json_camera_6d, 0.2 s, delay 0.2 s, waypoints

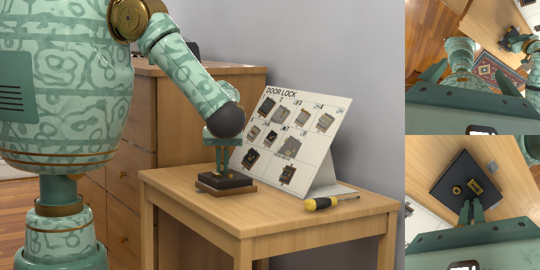R 56 98 1642, -1 98 17, -100 -2 4, 8. L -194 -215 1736, 7 100 -1, 76 -6 -65, 110. Base. Camera 1237, 1 -98 -18
{"right": {"position": [0.056, 0.098, 1.642], "rotation": [-0.040, 0.174, -0.984, -0.999, -0.017, 0.037], "gripper": 0.008}, "left": {"position": [-0.194, -0.215, 1.736], "rotation": [0.650, -0.039, 0.759, 0.756, -0.060, -0.651], "gripper": 0.110}, "base": [0.000, 0.000, 0.000]}

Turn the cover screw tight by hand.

{"right": {"position": [0.056, 0.098, 1.642], "rotation": [-0.801, 0.098, -0.591, -0.599, -0.146, 0.787], "gripper": 0.000}, "left": {"position": [-0.195, -0.216, 1.735], "rotation": [0.650, -0.039, 0.759, 0.757, -0.060, -0.651], "gripper": 0.110}, "base": [0.000, 0.000, 0.000]}
